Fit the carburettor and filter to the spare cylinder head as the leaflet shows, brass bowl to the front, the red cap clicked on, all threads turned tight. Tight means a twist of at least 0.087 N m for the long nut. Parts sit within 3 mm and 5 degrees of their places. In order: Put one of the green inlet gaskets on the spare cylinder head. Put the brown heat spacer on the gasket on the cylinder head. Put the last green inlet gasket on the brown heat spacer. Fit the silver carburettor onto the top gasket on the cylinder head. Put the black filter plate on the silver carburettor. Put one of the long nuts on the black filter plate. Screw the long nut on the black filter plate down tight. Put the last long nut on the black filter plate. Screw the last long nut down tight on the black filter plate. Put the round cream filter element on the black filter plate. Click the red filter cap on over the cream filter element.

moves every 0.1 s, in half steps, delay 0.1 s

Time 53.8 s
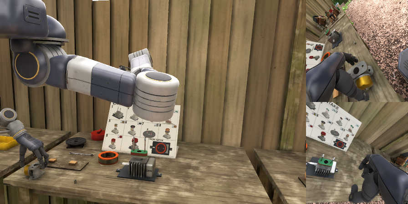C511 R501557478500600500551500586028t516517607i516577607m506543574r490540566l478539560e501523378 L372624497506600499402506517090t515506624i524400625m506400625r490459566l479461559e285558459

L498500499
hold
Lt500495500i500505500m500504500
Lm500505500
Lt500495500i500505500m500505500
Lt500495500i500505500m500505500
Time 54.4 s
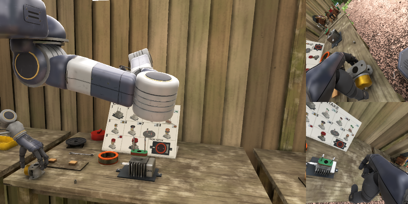C511 R501557478500600500551500586028t516517607i516577607m506543574r490540566l478539560e501523378 L372624497506600499402506517081t515501624i524405625m506404625r490459566l479461559e285558459

Lt500495500i500505500m501505500
Lt500495500i500505500m501505500
Lt500495500i500505500m500505500
Lt500495500i500505500m500505500
R498498499 Lt500495500i500505500m500505500
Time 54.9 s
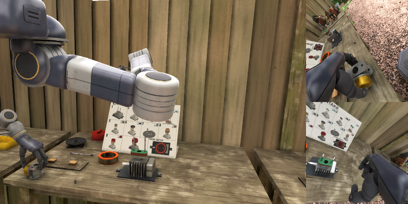C511 R501557478500600500551500586028t516517607i516577607m506543574r490540566l478539560e501523378 L372624497506600499402506517067t515494624i524413625m506412625r490459566l479461559e285558459

Lt500496500i500505500m500505500
Lt500501500i499500500m500505500
Lm500505500
Lt500496500i499502500m500501500
Lt500484499i500508500m500505499r500500498l500500498
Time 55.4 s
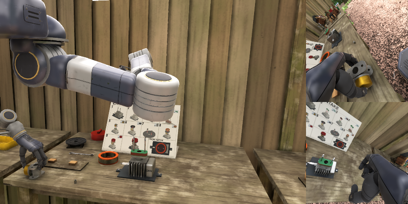C511 R501557478500600500551500586028t516517607i516577607m506543574r490540566l478539560e501523379 L372624497506600499402506517062t515494624i524415625m506418625r490459566l479461559e285558459

Lt501474497i499512499m500509498r500500497
Lt501472496i499513499m500512497r500500497l501500497
L499498497t502472495i499515498m500514497r500500497
L499490497t502472496r500500497l501499498
L499482497r500500497l500500498
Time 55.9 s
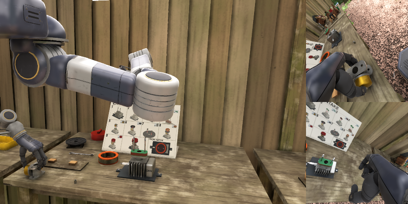C511 R501557478500600500551500586028t516517607i516577607m506543574r490540566l478539560e501523379 L372624497506600499402506517057t515490624i524418625m506419625r490460562l479461556e285558459

L498474499r500500497l500500498
L498466499
L498452499500496500500r500499497l500499498e486478507
L498440499500490500500e481474505
L499446497500480500500e478482495
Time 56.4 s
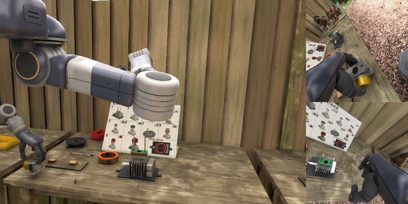C511 R501557478500600500551500586028t516517607i516577607m506543574r490540566l478539560e501522378 L372614497506600499401506515057t515491624i524419625m506419625r490459558l479460553e282553460

L499456497501472498500r500499499l500499498e479490487
L499462497501470498500e480492485
L499464497500470500500e483492489
L499472497500476500500t503471495i498513499r499499499e489494491
L498478499500482500500e492496492
